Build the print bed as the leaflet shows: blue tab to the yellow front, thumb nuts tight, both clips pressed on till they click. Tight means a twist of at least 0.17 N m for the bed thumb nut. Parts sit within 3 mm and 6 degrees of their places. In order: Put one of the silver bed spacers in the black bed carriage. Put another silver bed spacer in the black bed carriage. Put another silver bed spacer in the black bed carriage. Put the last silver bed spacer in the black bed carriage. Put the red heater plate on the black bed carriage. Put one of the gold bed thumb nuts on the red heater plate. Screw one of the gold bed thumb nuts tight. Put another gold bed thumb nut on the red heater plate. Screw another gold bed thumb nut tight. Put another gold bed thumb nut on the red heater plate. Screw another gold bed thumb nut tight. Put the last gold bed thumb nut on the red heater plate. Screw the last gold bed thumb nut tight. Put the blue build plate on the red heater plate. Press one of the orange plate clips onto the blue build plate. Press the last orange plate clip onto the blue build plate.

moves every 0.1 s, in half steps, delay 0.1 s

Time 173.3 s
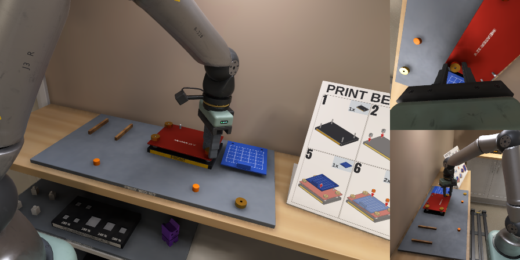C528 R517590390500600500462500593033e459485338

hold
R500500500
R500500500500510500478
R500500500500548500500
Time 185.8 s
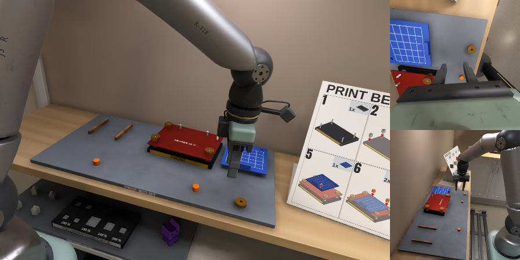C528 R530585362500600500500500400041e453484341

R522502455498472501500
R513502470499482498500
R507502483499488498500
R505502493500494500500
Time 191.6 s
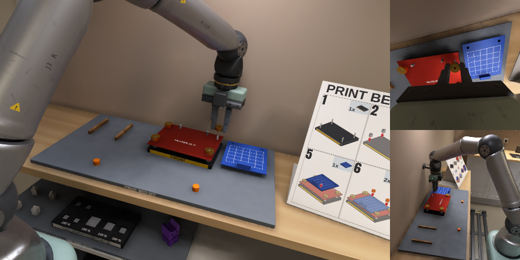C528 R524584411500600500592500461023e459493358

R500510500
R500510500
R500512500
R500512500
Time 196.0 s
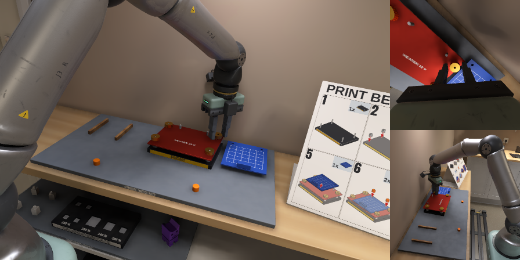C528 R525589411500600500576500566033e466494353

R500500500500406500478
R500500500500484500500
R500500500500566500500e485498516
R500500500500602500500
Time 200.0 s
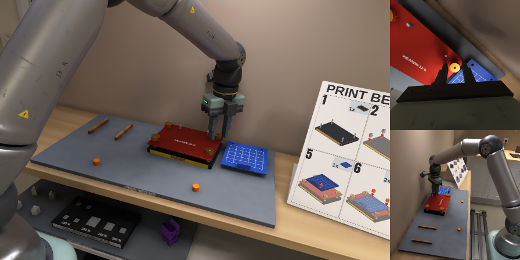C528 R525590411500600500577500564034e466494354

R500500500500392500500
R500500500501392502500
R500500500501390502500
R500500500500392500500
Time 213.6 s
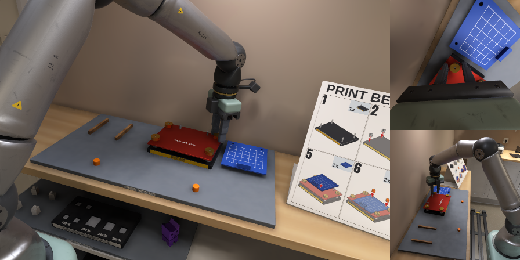C528 R525590411500600500556500417033e459495362

R500500500500392500500
R500500500500392500500
R500500500500390500500
R500500500501390502500
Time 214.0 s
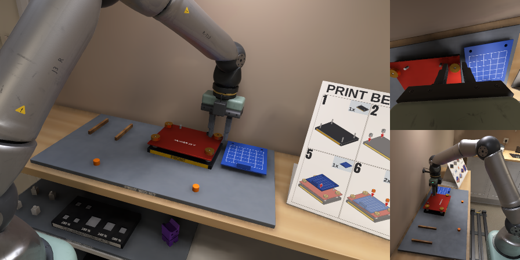C528 R525590411500600500599500486033e462494357

R500500500501392502500
R500500500502392499500
R500500500502392499500
R499500498500392500500
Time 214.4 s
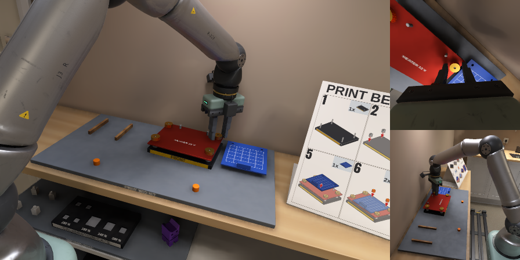C528 R525590411500600500577500564033e466494353

R500500500500392500500e512500489
R500500500500392500500
R500500500500390500500
R500500500500390500500
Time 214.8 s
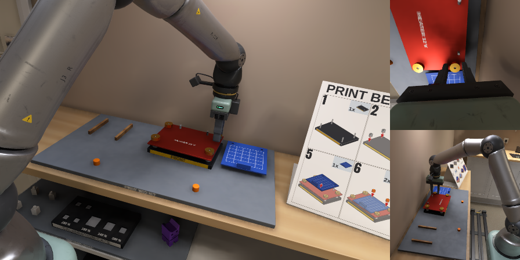C528 R525590411500600500505500600033e469494350

R500500500500406500478
R500500500500484500500
R500500500501566502500
R500500500500602500500
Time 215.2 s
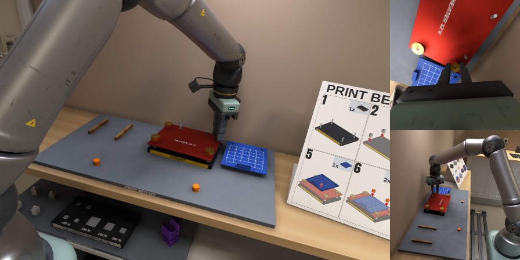C528 R525590411499600500490500599022e470495349

R500500500500610500500
R500500500500610500500
R500500500500608500500
R500500500500608500500
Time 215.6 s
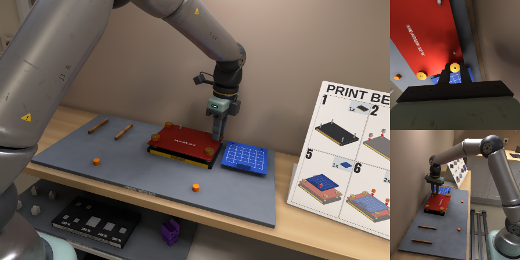C528 R525590411500600500567500574022e466494353

R500500500500610500500
R500500500498610501500
R500500500498608501500
R500500500498608501500
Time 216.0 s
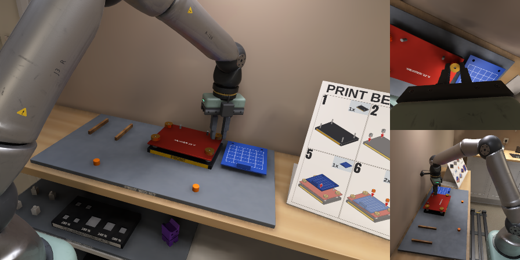C528 R524590411500600501600500501022e463494357

R500500500498608501500
R500500500498608501500
R500500500500610500500
R500500500500610500500
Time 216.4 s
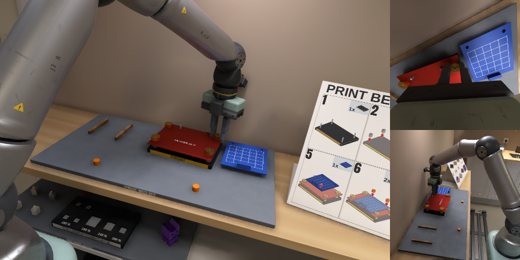C528 R524590411500600500568500426022e459495361

R500500500498608501500
R500500500498608501500
R500500500500610500500
R500500500500610500500
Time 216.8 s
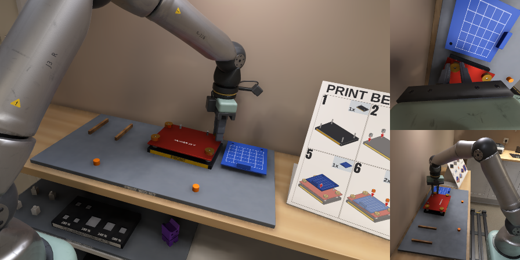C528 R524590411500600500491500400022e455496365

R502500499500608500500
R502500499500608500500
R500500500498602501500
R500500500498562501500e486510520
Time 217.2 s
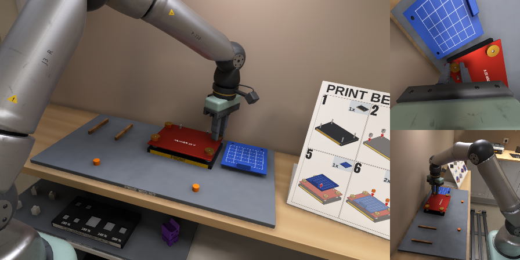C528 R524590411500600501422500438022e451498370

R500500500500520500500
hold
hold
R502500499500454500512
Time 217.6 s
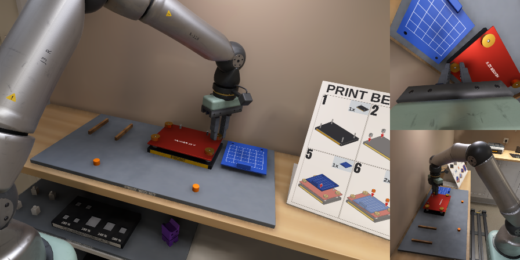C528 R524590411500600501416500445022e450498371

R502500499500408500500
R500500500500392500500
R498500501500392500500
R500500500500392500500
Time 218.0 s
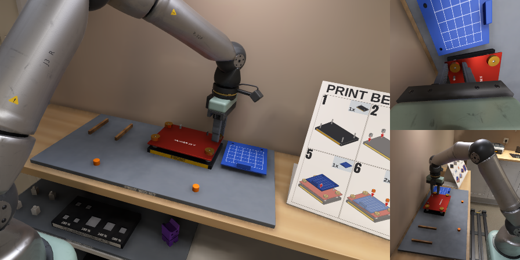C528 R524590411499600500477500403034e454496367

R500500500500392500500
R500500500502392499500
R500500500502390499500
R500500500500390500500
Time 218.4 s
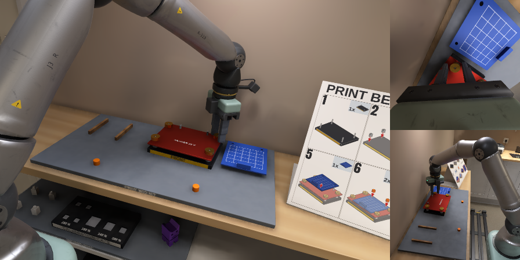C528 R524590411500600500557500418034e458495362

R500500500500392500500
R502500499500392500500
R500500500500392500500
R500500500500392500500
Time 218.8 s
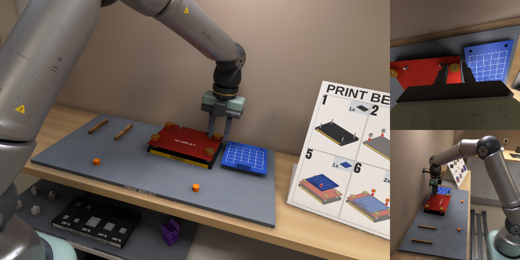C528 R525590411500600500599500486034e462494357

R500498500500392500500
R500500500500392500500
R500500500500392500500
R500500500500392500500
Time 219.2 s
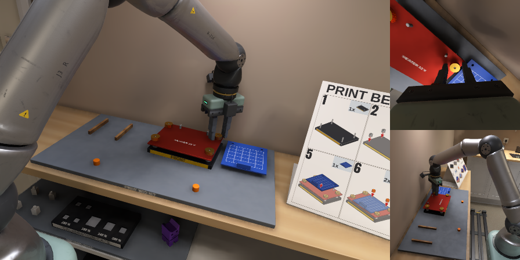C528 R525590411500600500577500564034e466494354

R500500500500390500500
R500502500500392500500
R500500500501392502500
R500500500501392502500
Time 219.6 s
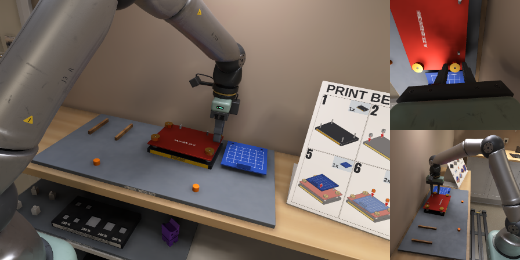C528 R524590411499600500505500600034e470495350

R500500500502398499500
R500500500502436499500
hold
R500500500
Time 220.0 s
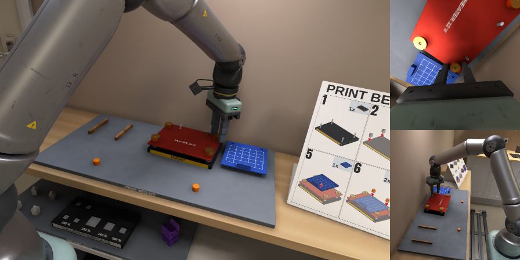C528 R525590411500600500457500590034e472495347

hold
R500500500500508500478
R500500500500546500500
R500500500498588501500
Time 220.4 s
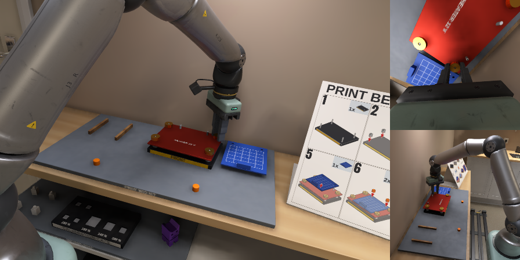C528 R525590411500600500471500596023e472495348

R500500500498606501500
R500500500500608500500
R500500500500608500500
R500500500500608500500
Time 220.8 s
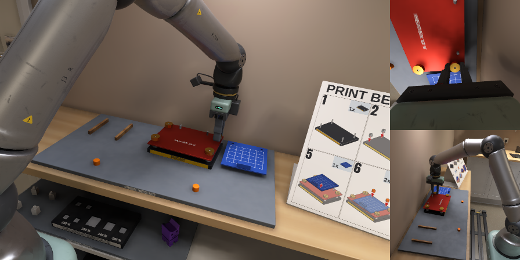C528 R525590411500600500550500586023e468494351

R500500500500608500500
R500500500498610501500
R500500500498610501500
R500500500498608501500
